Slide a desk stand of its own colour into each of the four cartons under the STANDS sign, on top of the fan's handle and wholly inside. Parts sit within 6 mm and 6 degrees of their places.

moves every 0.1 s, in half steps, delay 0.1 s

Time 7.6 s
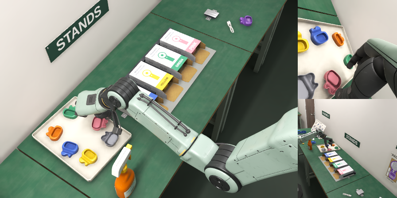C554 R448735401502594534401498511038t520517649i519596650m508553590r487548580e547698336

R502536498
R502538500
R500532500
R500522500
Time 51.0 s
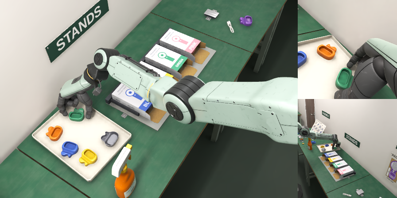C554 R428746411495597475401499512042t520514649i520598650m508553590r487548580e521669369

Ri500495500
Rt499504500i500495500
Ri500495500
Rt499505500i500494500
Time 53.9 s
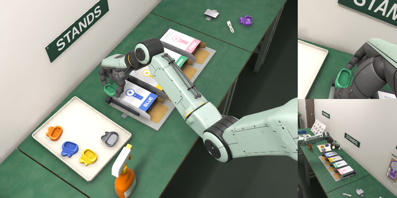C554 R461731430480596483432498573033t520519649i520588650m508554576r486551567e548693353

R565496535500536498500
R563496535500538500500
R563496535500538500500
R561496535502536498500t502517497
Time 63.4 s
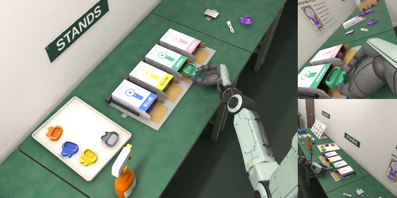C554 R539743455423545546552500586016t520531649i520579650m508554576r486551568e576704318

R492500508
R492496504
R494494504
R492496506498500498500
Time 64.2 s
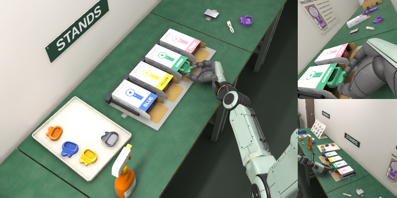C554 R535743458422544545550500587016t520531649i520579650m508554576r486551568e576704322

R490496506496498494500
R477494515494498490500
R469496521496500492500
R469498523498502496500
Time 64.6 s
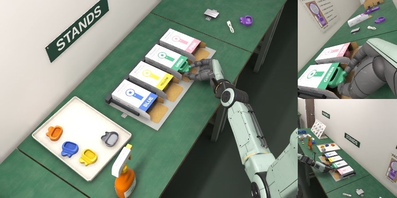C554 R533742460424548543549500587016t520531649i520579650m508554576r486551568e575704324

R475500517
R486500509
R492502506
R494502504
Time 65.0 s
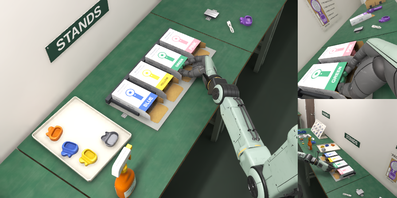C554 R528743463425550544550500587016t520531649i520579650m508554576r486551568e574704328

hold
Rt501511498i501491498
Rt501506499i500495499m500499502r500499502
Rm500499504r500499503
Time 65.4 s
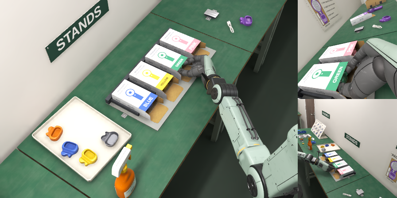C554 R527743464425550544550500587016t520531649i520579650m508554576r486551568e574704329

Rm500499505r500499504
Rt501505499i501496499m500500502
Rt500502500i500499500m500500499r500500499
Rt500499500i500501500r500501497
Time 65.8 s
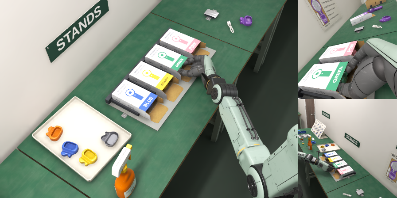C554 R527743464425550544550500587017t520530649i520580650m508553580r486550572e574704329

Rm500500498
Rt500499500i500501500m500500498r500500499
Rt500499500i500501500
Rt500498500i500503500
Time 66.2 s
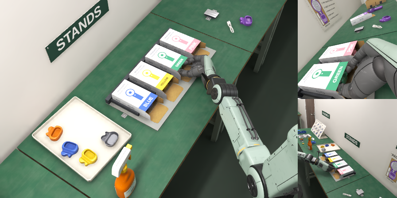C554 R527743464425550544550500587019t520529649i520580650m508553578r486551569e574704329

Rt500498500i499503500
Ri499504500
Rt500498500
hold
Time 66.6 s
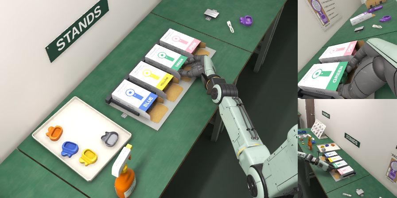C554 R527743464425550544550500587021t520528649i520583650m508553577r486551569e574704329

R510500492502502504500
R519500485504504506500
R521502483504504508500m500500502r500500502
R517500487506504508500t500501500i500499500m500499506r500498505
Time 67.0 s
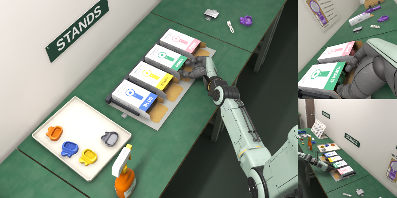C554 R529743462425548545551500586023t520526649i520584650m508553577r486551569e574704326

Rt500502500m500500507r500498507
R502500498m499500507r500499506
Rm499500506r500500505
R500500500m500499504r500500504
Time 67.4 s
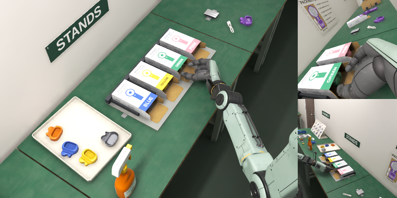C554 R531743461424544547553500585021t520528649i520584650m508553584r486549576e575704324

Rt499502500i500499500m500500504
Rt499506500i500496500
Rt500509500i501492500
Rt500505500i501490500
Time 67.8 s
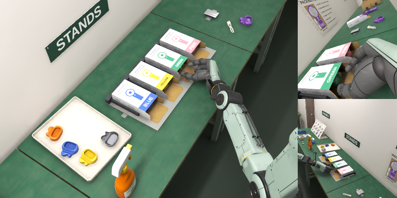C554 R531743461424544547553500585018t519530649i520583650m508552589r486549579e575704324

Rt500505500i500495500
Rt500500499i500499500
Rt500506499i500497499m500500499r500500499
Rt500501500i500499500m500500501r501500500
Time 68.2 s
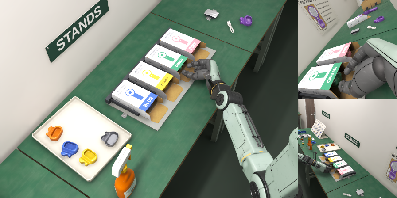C554 R531743461424544547553500585008t520537649i521575650m508552589r486549580e575704324

Rt500501500i500498500m500500501
Rt500506498i501493498m500500498r500500498
Rt500501500i500500501m500500499r500500501
Rt500502500i500498500r499500500
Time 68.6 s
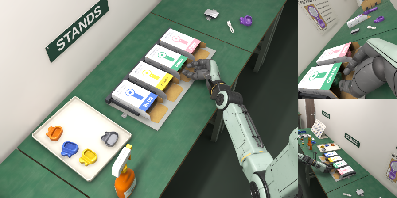C554 R531743461424544547553500585004t520539648i521572649m508552590r487549579e575704324

Rt501506499i501495499m500500498r500500498
Rt500498501i500502500m500500501r500500501
hold
Rr500500502
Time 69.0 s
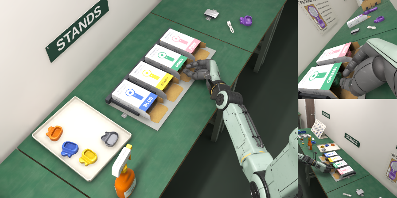C554 R531743461424544547553500585000t520544647i522568649m508552588r486549578e575704324

R496500502500500502500
R490500506
R488500507
R488500507
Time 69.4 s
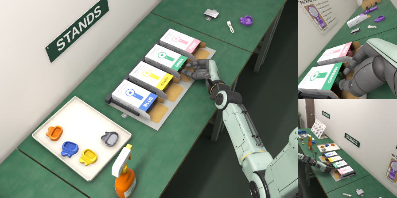C554 R530743461423543548553500585005t519539649i521574650m508552589r486549580e575704325

R488500507498502500500
R490500506
R494500504500500500500
R496500504
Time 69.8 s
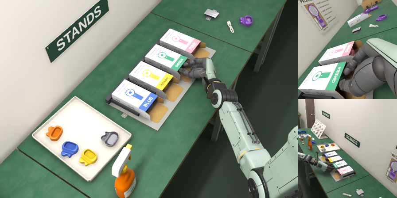C554 R527743463424544548553501584005t519539649i521574650m508552589r486549580e574704327

hold
R496500502
hold
hold
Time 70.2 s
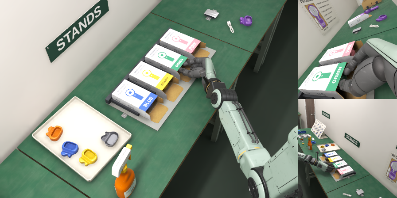C554 R527743463424543548553501584005t519539649i521573650m508552589r486549580e574704327

hold
Ri499501501
R498502500
R506502494
R517502487
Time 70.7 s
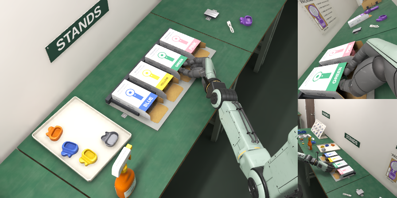C554 R527742463424543548554501584005t519539649i521573650m508552589r486549580e574704327

R525500483
R527500483i500500499
R523500485
R514500491
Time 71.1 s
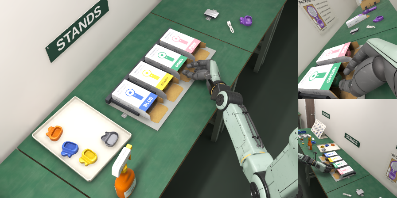C554 R532743460424543548553501585005t519539649i521574651m508552589r486549580e575704323

R508500494
R502500498
hold
hold
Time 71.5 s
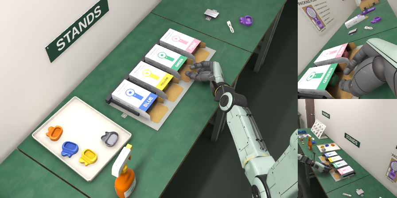C554 R534743459424543548553501585005t519539649i521574650m508552589r486549580e576704321

R502490498t500498500i500502500
R506478498t500494500i499505500
R508472496500500498500t500491500i499508500
R506472496t500489500i499511500
